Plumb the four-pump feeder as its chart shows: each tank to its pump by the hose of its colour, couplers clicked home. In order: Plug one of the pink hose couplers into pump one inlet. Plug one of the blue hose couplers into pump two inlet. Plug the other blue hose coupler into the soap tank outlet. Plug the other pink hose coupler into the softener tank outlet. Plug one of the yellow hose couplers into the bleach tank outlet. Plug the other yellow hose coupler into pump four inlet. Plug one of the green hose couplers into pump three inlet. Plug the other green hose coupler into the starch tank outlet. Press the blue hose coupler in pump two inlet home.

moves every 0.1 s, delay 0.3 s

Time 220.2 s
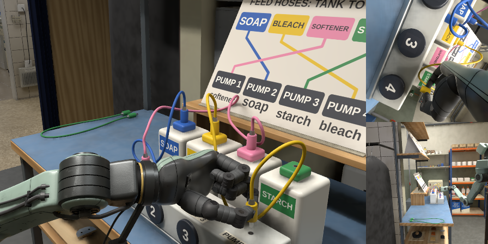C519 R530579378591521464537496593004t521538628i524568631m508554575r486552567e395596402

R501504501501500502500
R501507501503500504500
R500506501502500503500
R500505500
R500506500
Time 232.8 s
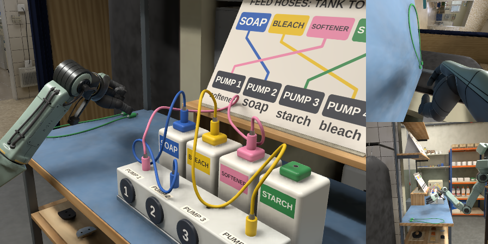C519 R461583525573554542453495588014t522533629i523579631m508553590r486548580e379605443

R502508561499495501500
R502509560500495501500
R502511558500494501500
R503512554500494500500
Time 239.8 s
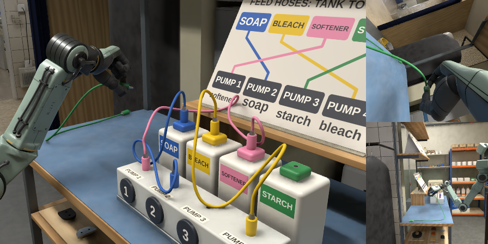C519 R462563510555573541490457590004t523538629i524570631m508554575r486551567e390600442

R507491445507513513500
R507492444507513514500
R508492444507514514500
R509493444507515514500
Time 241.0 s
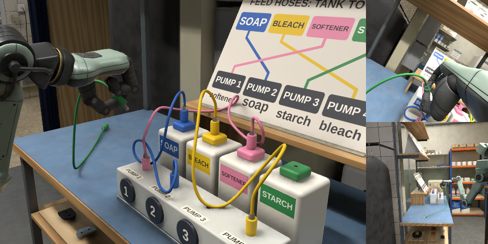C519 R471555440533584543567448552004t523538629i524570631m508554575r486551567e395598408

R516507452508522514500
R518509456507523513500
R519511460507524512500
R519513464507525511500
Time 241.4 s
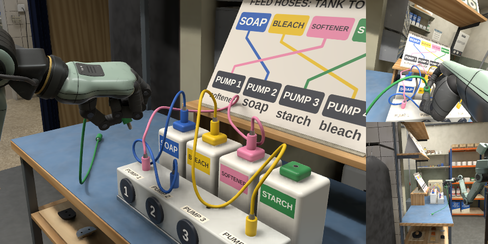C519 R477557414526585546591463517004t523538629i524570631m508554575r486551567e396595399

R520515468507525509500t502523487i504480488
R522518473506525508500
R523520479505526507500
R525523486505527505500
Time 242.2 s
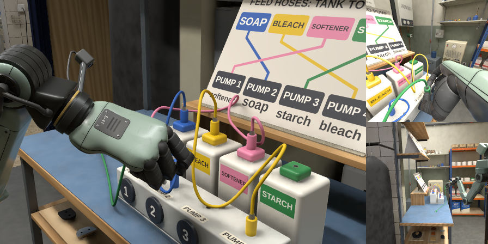C519 R496571389537582543582493443004t520539629i525570631m508554575r486551567e398594399

R523519521501508499500
R516512517500503499500
R509507513t505523487i504477485
R504502507t504522489i503478487
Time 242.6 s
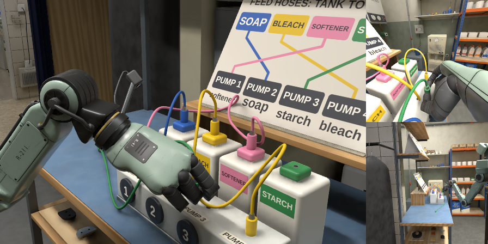C519 R509581393548580535562497422004t520539629i525570631m508554575r486551567e397597410

Rt504518492i503482490m500501499r500501499
Rt503514494i502486492m500501498
Rt503512495i502487493m500500499
Rm500500501
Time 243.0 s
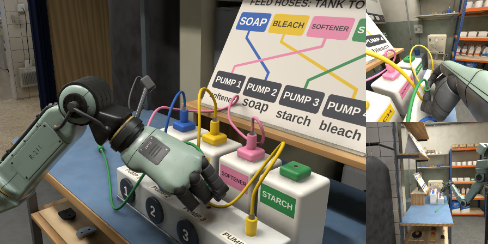C519 R512584398550580534561496421004t520539629i525570632m508554575r486551567e398597414

R501501500r500500501
R503502501502500500500
R504503501504501501500
R503502500504501501500
hold
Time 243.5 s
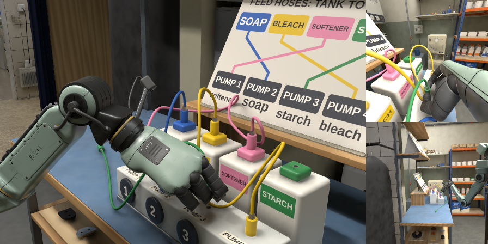C519 R512584398550580534561496421004t520539629i524570632m508555575r486552566e398597414

hold
hold
R502501503
R504502506
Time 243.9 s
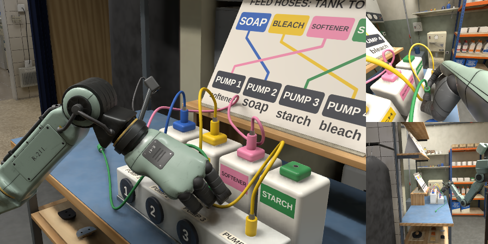C519 R514585398549579537560500420004t520539629i524569632m508555575r486552567e399596413

R507501510
R509500513
R510500513
R509500512
R505499507
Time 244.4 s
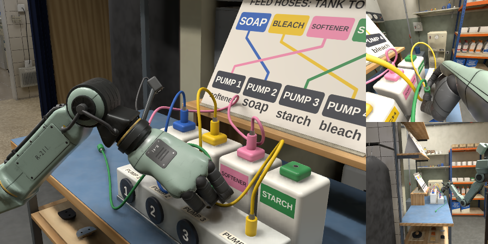C519 R515585400549579537560500420004t520539629i524569632m508555575r486552567e399596414

R500499502t504515493i503485492
R494498493t504517492i504483490
R489497486t504519491i504481489
R489498485t504522489i504480487
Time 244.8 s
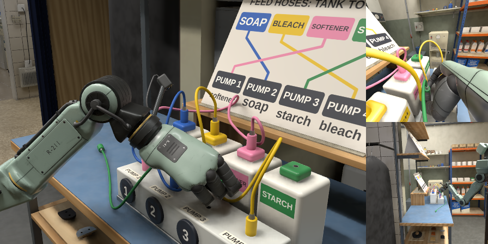C519 R519585405549579537560500420004t520539629i524570632m508555575r486552567e402595416

R491499487t504518492i504483490
R494500492t503513494i502487493m500500499r500500499
R497500496
R499500498m500499500
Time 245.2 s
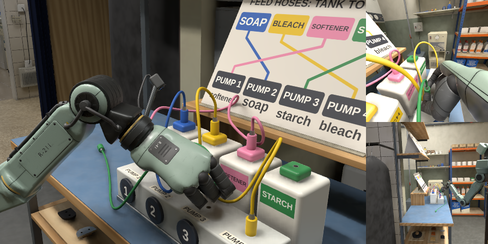C519 R515584400549579537560500420004t520539629i524569632m508555575r486552567e400596414

Rr500500501
hold
hold
R500501500499500501500
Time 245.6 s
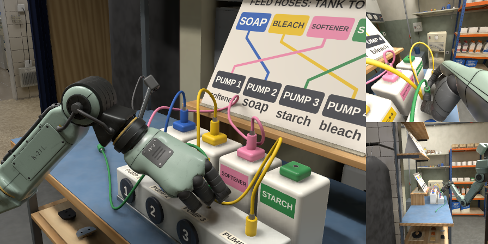C519 R514584398549579537560500420004t520539629i524570632m508554575r486552566e399596413

R500503500
R500504501
R500505500
R500505500
R500505500
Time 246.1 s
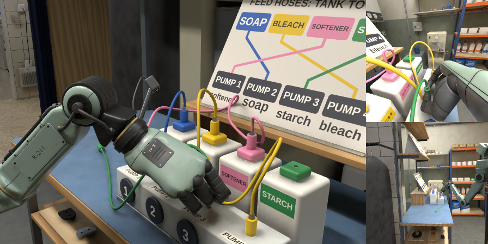C519 R514585398549579536560500420004t520539629i524570632m508554575r486552567e399596413

R500504500
Rt503515493i503485492m500500501
Rt504517492i504483490
Rt504519491i504481489
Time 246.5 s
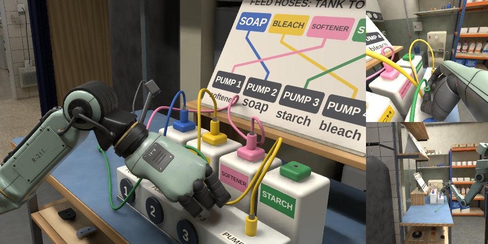C519 R514587398549579536560500420004t520539629i524570632m508554575r486552567e398597413

R500503500t505523488i505479486
R500506500t504525487i505477485
R499510500
R499511500499500500500
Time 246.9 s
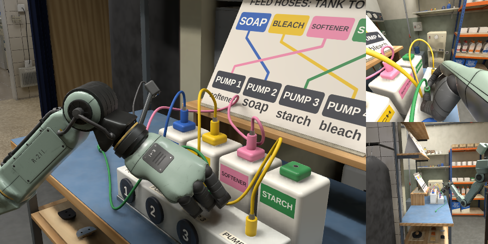C519 R514587398549579536560500420004t520539629i524569632m508554576r486552567e398597413

R499511500t505524487
R499512500
R500513499500500501500
R500512500
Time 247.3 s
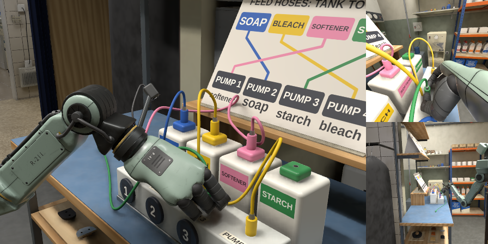C519 R513588398549579536560499420004t520539629i525570632m508554576r486552567e397597414

R500512500500500501500
hold
hold
R500508501500500501500
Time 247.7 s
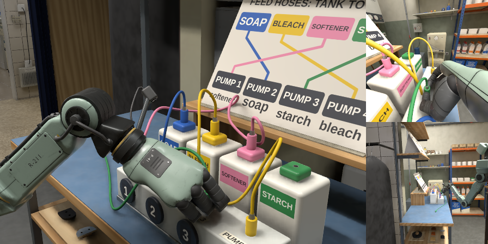C519 R513589397550579535560497420004t522538629i525570632m508554576r486552567e396598414

R500505500
R500502500500500500500
R500501500r500499500
R500500500t502518491i503484490m500500503r500498503
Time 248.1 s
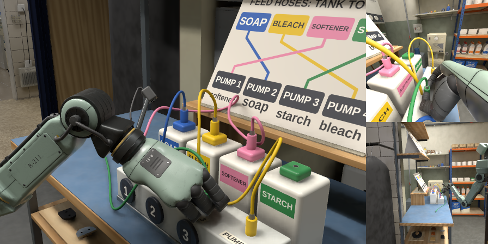C519 R513589397551579535560497420004t523538629i525569632m508554576r486552567e395598414

Rt501506497i500498496m500500507r500499506
Rt500497499i499507498m500497510r500497510
Rt500496500i499509499m500499506r500497508
Rt500495500i499509500r500499506
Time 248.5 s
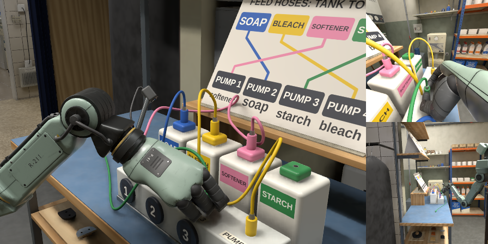C519 R513588398551579535560497420004t522538629i524569632m508554576r486551568e395598414

Rt500496500i499504500m500500503r500500503
Ri500500501m500500505
R500499501t501500500i500499500
R500494501t500501500i500499500m500501502
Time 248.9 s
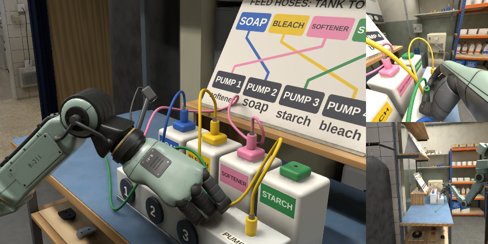C519 R513589397551579535560497420011t522535629i523578630m508552585r486548578e395598414

R500487501501500501500
R500486501502500501500t500501500
R500488501502500501500
hold
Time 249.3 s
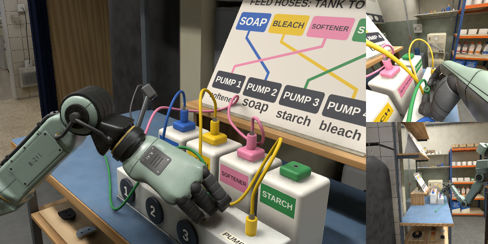C519 R513587398550579535560497420012t522534628i523579630m508552590r486548580e396598414

R500498500
hold
Rt500503500i500497500
Rt500504500i501495500
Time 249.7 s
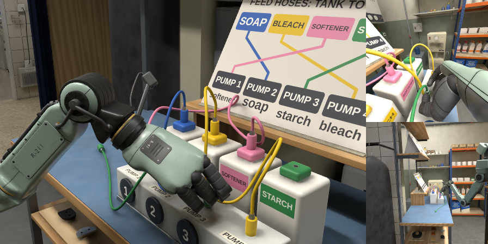C519 R513583398550578537560500420012t522534628i523579630m508552590r486548580e399596413

Rt500504500
Ri501495500
Rt500502500i500495500
Ri500495500
Rt500502500i500496500
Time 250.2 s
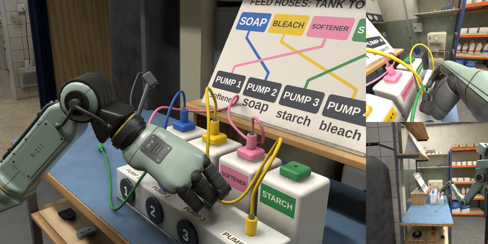C519 R513583398549579537560500420007t522538629i524575630m508552590r486548580e399596413

Rt500503500
Rt500504500
Rt500501499i500498499
Rt500503498i501496498m500500498r500500498
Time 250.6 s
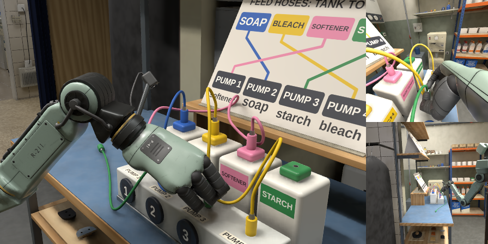C519 R513583398550579537560500420002t522540629i524569631m508552590r486548580e399596413

Rt500503498i501495498m500500496r500500497
R500501500t501504499r500500496
R501503501t501504498i501496498m500500496r500500496
R501506501499500500500m500500496r500500497
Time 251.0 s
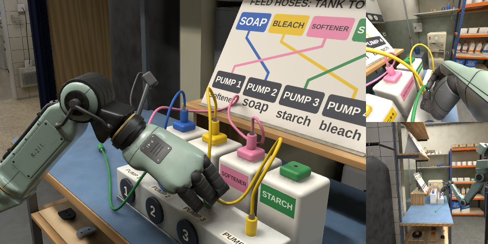C519 R513583398550579537560500420000t522542628i525567630m508552589r486548579e399596413

R501510501498500499500t500505498i500495498m500500496r500500497
R501513501498500499500t500506498m500500496r500501497
R500516500498500499500t499507498i501493497m500500496r500501497
R501519500498500499500t499508498i501492497r500501497
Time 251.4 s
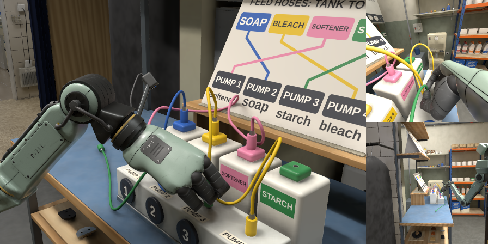C519 R513583398550578536560498420000t523542628i525566630m508553583r486548574e399596413

R502522500498500500500t499509497m500501497r500501497
R502524501498500501500i502491497r500501498
R501522501498500501500t499510497i502490496r500501499
R501523501t498510497
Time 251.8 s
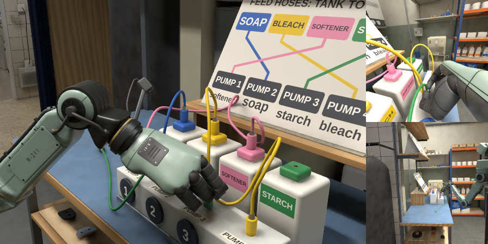C519 R513584398553578534560493420000t525541628i525567630m508553579r486550570e396598414

Rt498511497i501489495
hold
Rt498511496i502488494
Rt498512496i502487494
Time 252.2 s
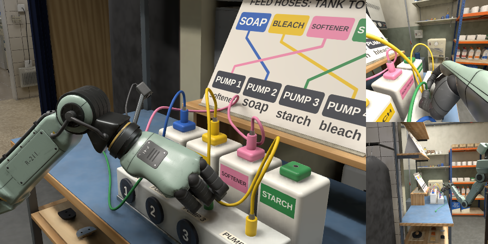C519 R513585398555577532560490421000t526542627i525567630m508554577r486551569e394599415

R501519501500500502500
R501512501t497513496i501486494
R500507500500500501500t499513495
R500503500t499514494i503485492m500500499r500501499
R501501501500500500500t498512495i501487493m500500501r500501500
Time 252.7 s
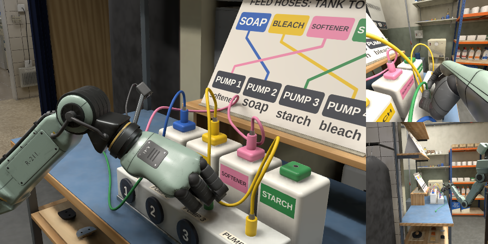C519 R513585398555577531560489421000t526543627i525568630m508554577r486551569e394599415

R501501501t497503498i500497496m500499505r500499504
Rt497494500i499508499m500499510r500499506
Rt497490501i497513500m500499510r500497509
Rt497489502i497513501m500500507r500498508
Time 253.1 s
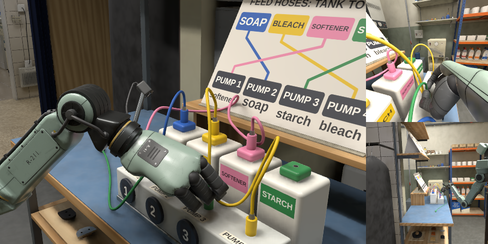C519 R513584398555578531560490421000t525543628i527567631m508554577r486552568e395599415

Rt497490502i498506500m500500504
Rt499497500i499501500
Rt500501500
R497500498
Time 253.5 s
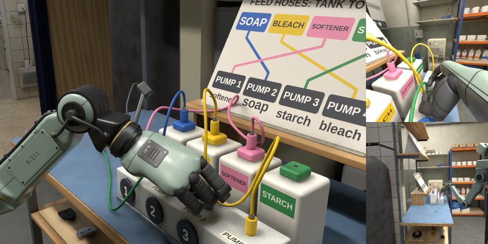C519 R513585398555578531560490421013t522534629i524580631m508552589r486548579e394599415

R492500495
R486496490
R479490484
R476488483500499500500
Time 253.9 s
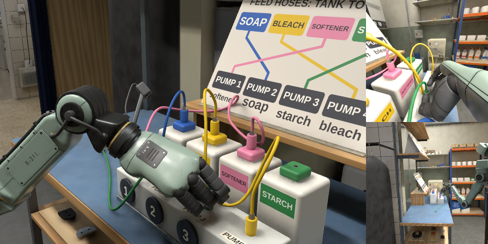C519 R512585397555578531560490421014t522533629i523579631m508552590r486548580e394599415

R478490488501498500500
R475492497502493499500
R466493507503485498500
R459494517504479498500
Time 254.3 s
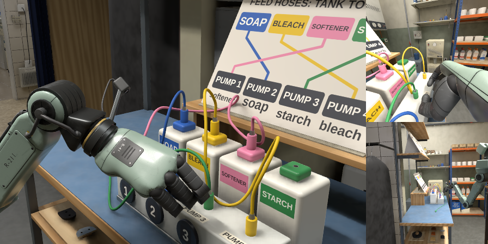C519 R503581391555577532561489421013t522533629i523579631m508552590r486548580e390601412

R459494527504476497500
R463496535503474496500
R467497541503473496500
R469497545502474497500
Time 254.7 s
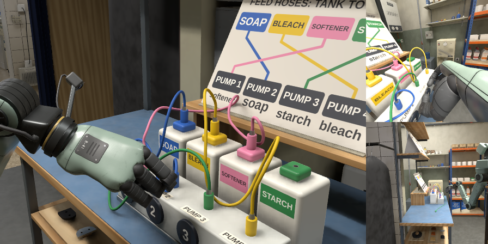C519 R487577397548574547577490437013t522533629i523579631m508552590r486548580e382604409

R471498547501475497500
R474500550500477497500
R476502552499479497500
R477504553498480498500
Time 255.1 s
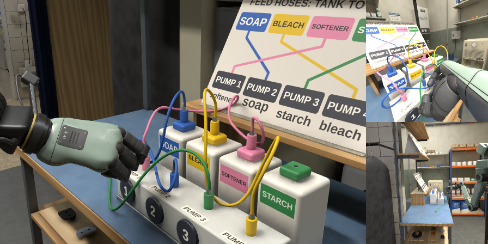C519 R472576416531570564594486470013t522533629i523579631m508552590r486548580e375607410

R479505554497482499500
R481507555496485500500
R483509556495487501500
R484510556494488501500
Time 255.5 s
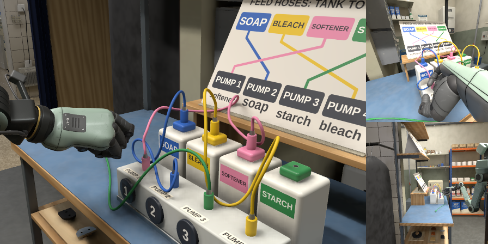C519 R461577439513572568598482500013t522533629i523579631m508552590r486548580e371608415

R485512556494489502500
R486515556494490503500
R488517556493492503500
R490519555494493503500
